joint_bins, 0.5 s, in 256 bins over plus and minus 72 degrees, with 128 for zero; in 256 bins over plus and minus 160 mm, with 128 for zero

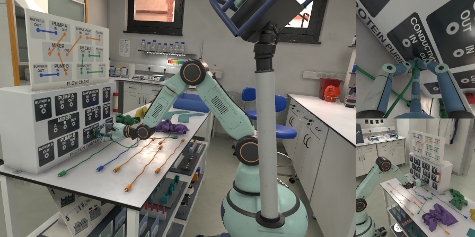R joints 1 27 112 -3 -47 62, 669 -3 61, 97 2 -24, 14 -86 49, 7, tips 0 -10 146, 10 6 145, -10 7 146. Torso joints 145. Base. Camera 10 928 455, 27 -93 -25, -95 -29 8

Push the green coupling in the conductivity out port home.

128 130 125 128 130 128 82 128 131 125 126 127 124 130 127 124 128 128 128 128
